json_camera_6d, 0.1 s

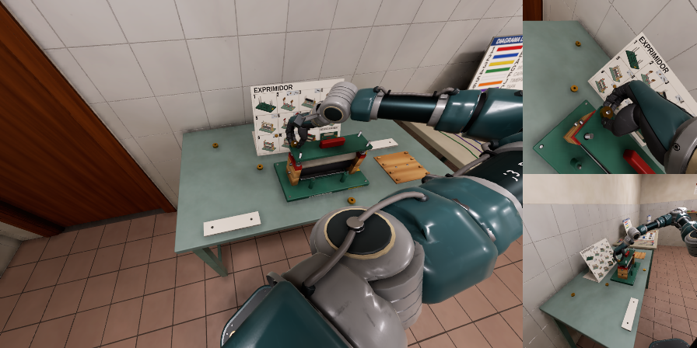R 121 -112 619, 0 62 78, -49 -68 54, 18, tips 14 30 124, 24 64 125, 6 62 125, -10 42 57, -21 40 52. Base. Head -43 52. Camera 610, 0 -62 -79
{"arm": {"position": [0.121, -0.112, 0.619], "rotation": [-0.870, 0.387, -0.305, -0.493, -0.678, 0.544], "gripper": 0.018, "thumb": [0.014, 0.030, 0.124], "index": [0.024, 0.064, 0.125], "middle": [0.006, 0.062, 0.125], "ring": [-0.010, 0.042, 0.057], "little": [-0.021, 0.040, 0.052]}, "base": [0.000, 0.000, 0.000], "head": [-0.751, 0.900]}

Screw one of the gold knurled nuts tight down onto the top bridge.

{"arm": {"position": [0.121, -0.112, 0.619], "rotation": [-0.984, 0.139, -0.109, -0.177, -0.769, 0.614], "gripper": 0.003, "thumb": [0.019, 0.058, 0.113], "index": [0.021, 0.049, 0.120], "middle": [0.005, 0.050, 0.119], "ring": [-0.010, 0.042, 0.057], "little": [-0.021, 0.040, 0.051]}, "base": [0.000, 0.000, 0.000], "head": [-0.750, 0.900]}
